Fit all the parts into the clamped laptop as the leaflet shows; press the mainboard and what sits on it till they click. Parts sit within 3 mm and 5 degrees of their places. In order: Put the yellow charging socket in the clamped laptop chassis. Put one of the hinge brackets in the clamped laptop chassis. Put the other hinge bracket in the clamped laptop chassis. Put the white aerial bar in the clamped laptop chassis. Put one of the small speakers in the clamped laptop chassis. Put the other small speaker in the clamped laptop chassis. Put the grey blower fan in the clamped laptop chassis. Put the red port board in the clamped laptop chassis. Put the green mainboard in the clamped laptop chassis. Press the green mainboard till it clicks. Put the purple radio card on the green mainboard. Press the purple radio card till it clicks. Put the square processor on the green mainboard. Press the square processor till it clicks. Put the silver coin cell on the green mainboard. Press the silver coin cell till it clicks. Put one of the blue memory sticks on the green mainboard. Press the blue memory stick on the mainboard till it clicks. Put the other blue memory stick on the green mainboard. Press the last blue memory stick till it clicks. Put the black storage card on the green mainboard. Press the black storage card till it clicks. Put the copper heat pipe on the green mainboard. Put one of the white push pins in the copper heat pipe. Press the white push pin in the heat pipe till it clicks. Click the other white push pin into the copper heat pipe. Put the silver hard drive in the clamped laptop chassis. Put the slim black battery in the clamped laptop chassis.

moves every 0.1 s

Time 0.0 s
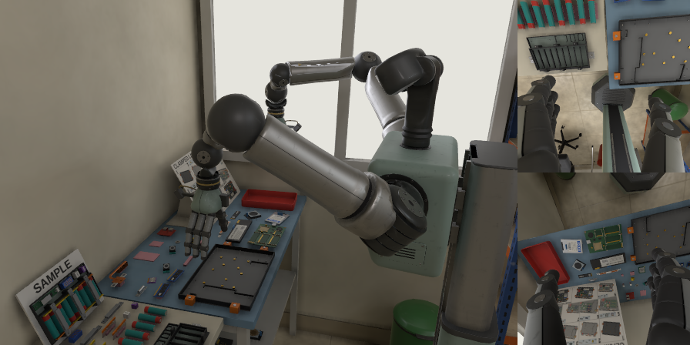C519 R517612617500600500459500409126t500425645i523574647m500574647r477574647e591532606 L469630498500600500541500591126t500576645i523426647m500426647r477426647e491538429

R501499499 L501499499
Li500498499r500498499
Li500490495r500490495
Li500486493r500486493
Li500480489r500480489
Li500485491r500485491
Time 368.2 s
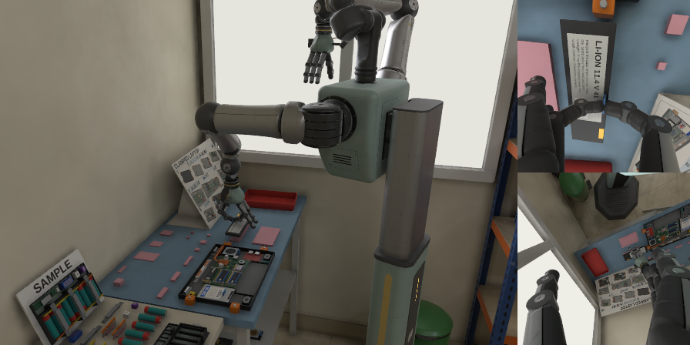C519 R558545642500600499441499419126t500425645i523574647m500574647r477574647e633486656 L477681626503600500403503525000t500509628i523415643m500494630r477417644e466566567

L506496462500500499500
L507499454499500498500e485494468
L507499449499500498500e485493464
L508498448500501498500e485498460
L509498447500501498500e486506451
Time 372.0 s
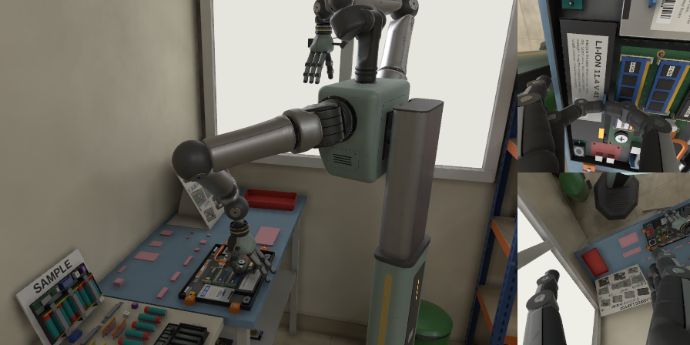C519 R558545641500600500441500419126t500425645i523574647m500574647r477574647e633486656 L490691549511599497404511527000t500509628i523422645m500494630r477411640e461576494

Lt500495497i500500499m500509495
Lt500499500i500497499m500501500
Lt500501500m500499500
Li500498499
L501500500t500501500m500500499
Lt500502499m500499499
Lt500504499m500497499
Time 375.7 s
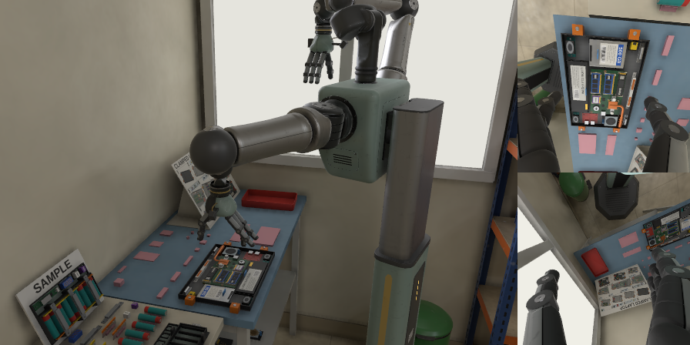C519 R558545641500600500441500419126t500425645i523574647m500574647r477574647e632486656 L472651536500600500404500527123t500571645i523399630m500430647r477401633e477562466

hold
Lm500498500
hold
hold
hold
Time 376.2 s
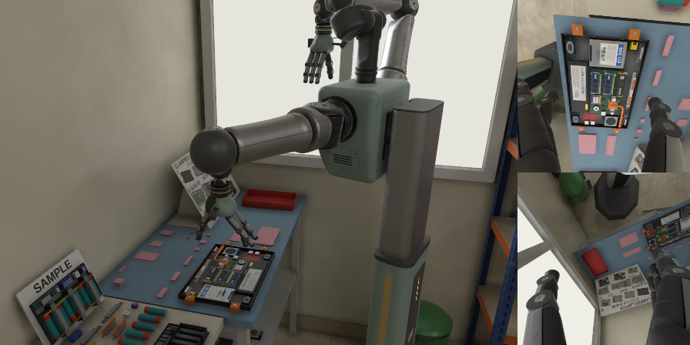C519 R558545641500600500441500419126t500425645i523574647m500574647r477574647e632486656 L472652536500600500404500527126t500575645i523399630m500426647r477401633e477562466

hold
hold
hold
hold
hold
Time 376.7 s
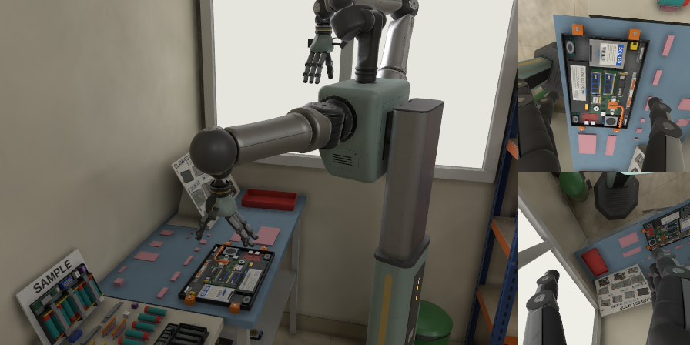C519 R558545641500600500441500419126t500425645i523574647m500574647r477574647e632486656 L472652536500600500404500527126t500576645i523399630m500426647r477401633e477562466

done
